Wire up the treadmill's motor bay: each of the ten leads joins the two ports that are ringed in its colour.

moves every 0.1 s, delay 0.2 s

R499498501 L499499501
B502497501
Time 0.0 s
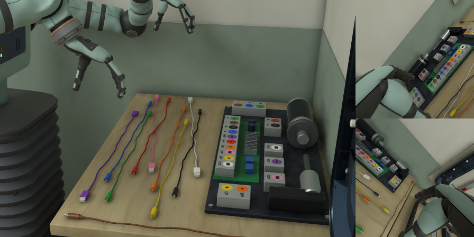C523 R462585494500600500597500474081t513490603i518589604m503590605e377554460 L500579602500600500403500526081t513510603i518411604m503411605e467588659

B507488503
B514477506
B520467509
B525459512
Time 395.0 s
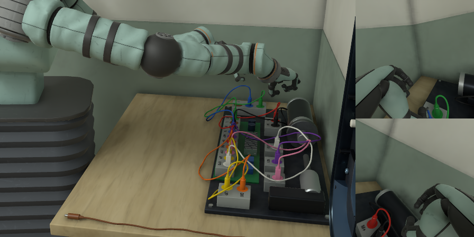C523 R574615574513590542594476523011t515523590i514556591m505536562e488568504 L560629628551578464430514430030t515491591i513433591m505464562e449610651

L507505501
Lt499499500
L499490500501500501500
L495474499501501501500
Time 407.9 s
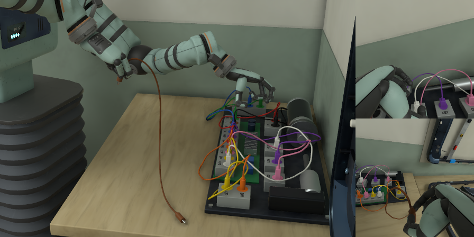C523 R475588515529584546570514430003t515527591i515547592m505538553e409528453 L553615546521583449403513481029t513489591i513432591m505464562e475606618

R515537522506493485500e508579497
R511528516507493484500e492574496
R505517509506495487500e487554498
R500508504503498493500
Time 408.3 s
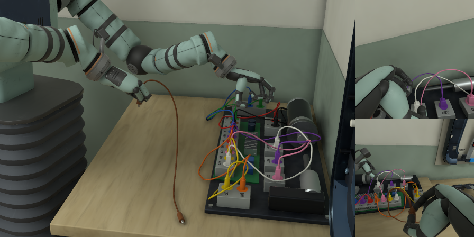C523 R484604525540573556578505438003t515527591i515547592m505538553e413557452 L554615546521583448403513481029t513489591i513432591m505464562e475606618

hold
hold
hold
hold
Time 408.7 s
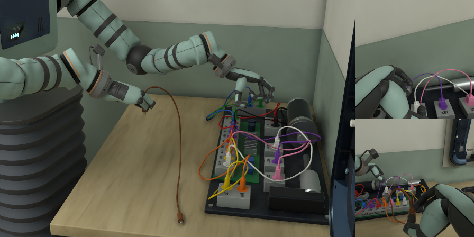C523 R484607527544567560580500441003t515527591i515547592m505538553e410564452 L553615546521583448403513481029t513489591i513432591m505464562e475606618

hold
hold
L482492508504502500500
L464487515508505500500
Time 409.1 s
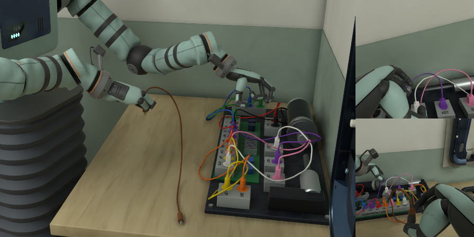C523 R485608527544567560580500441003t515527591i515547592m505538553e410564452 L554615546521583448403513481029t513489591i513432591m505464562e475606618

L456490519508505500500
L454496520507504500500e480517516
L453500520506503500500e478517517
L453502521505503501500e475518515
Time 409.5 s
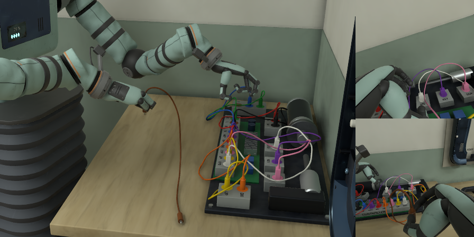C523 R484608527544567560580500441003t515527591i515547592m505538553e410564452 L539612552518588455402514487029t513489591i513432591m505464562e468613624

L453504520505503501500e473517513
L454504520506504501500e473515513
L455504519508505501500e474512511
L459504517509505500500e477510509
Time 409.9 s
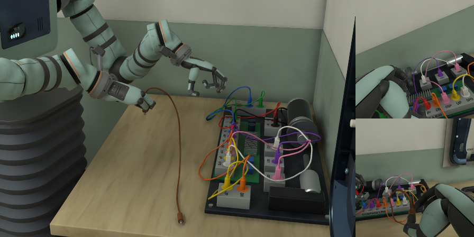C523 R484608527544567560580501441003t515527591i515547592m505538553e410564452 L519614561517591461401515493029t513489591i513432591m505464562e456621630

L475502511506503500500
hold
hold
hold
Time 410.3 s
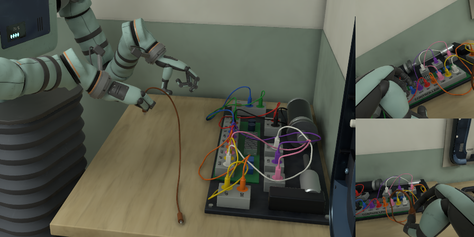C523 R484608527544567560580500441003t515527591i515547592m505538553e410564452 L505615567515594469401515500029t513489591i513432591m505464562e450624633

L499499500
hold
hold
B500500503
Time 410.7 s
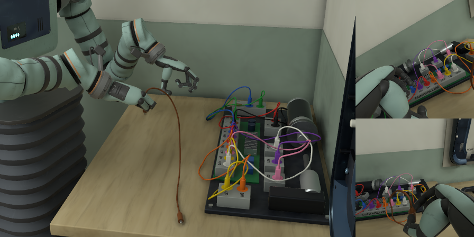C523 R485608527544567560580501441003t515527591i515547592m505538553e410564452 L505615566514594469401515500029t513489591i513432591m505464562e450624633

B500499510
B501497521
B502495533
B502494544
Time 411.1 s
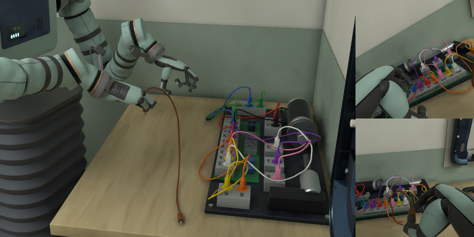C523 R485608529543567561582500442003t515527591i515547592m505538553e414564452 L505615569515594469401515498029t513489591i513432591m505464562e448624634

B502494553
R499498500 B503493561
B503491567
L499499501 B503491572
